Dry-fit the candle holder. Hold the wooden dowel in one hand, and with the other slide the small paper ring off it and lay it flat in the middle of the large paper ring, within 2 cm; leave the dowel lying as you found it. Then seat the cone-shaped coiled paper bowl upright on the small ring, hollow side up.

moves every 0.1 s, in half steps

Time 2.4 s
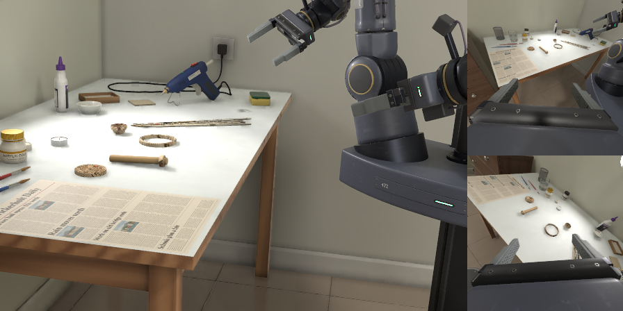C516 R520554680420553471447462576110e575475636 L558554516438540567573499569110e649487513

R503500501500500500460 L503498501
R497502497497500499460
R489508493497502499460
R475518484492506496500 L500500500
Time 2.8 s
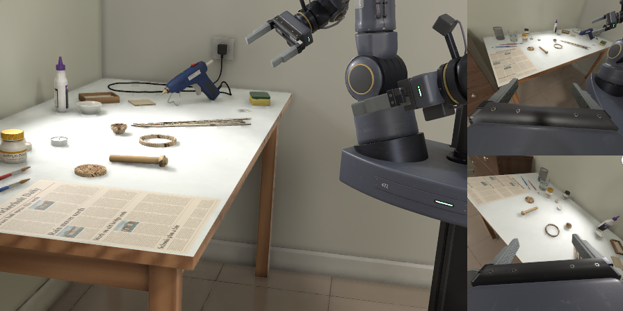C516 R518555679420553471448463577103e575475636 L559554516438540567573499569110e649486513

R462526473489508493500
R447538462484510491460
R436546455481512490464
R431550451481514488500
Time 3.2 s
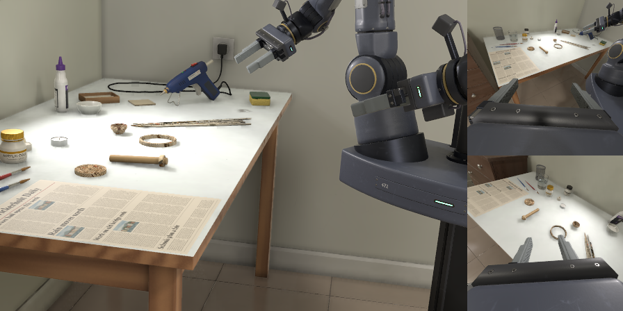C516 R506564671422555471452477585046e575476638 L558554516438540567573499569110e649487513

R427552448480516486500
R427552446479516484500
R429552447481516484500
R429554445481516484500
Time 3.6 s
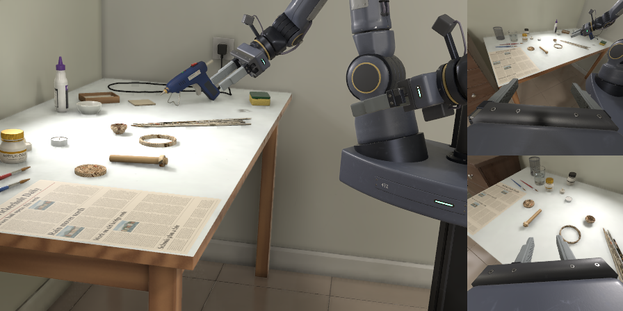C516 R490575659425560471460495592046e571477644 L558554516438540567573499569110e649487513

R429552445483518483500
R430550445485518482500
R430550443487518481500
R431552440489520481500
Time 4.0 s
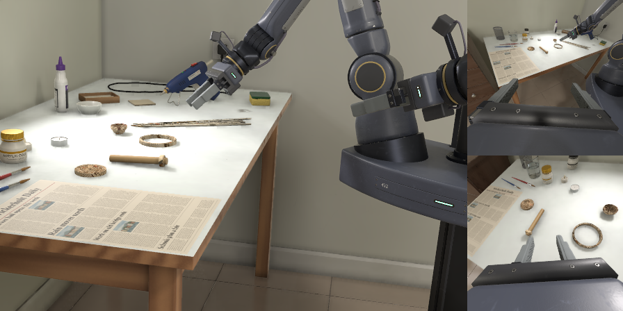C516 R475586647430566474473509596046e560481650 L558554516438540567573499569110e649487513

R430550438490522478500
R437544440494524477500
R444540442498526477500
R456534444502528478500
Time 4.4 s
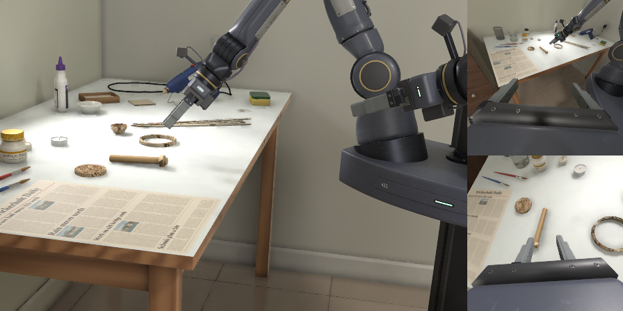C516 R463595636437575481490516598046e546487652 L558554516438540567573499569110e649487513

R467524452509528478500
R481514460514528480500e463516475
R493504469517526483500e471512474
R492508479517522487500
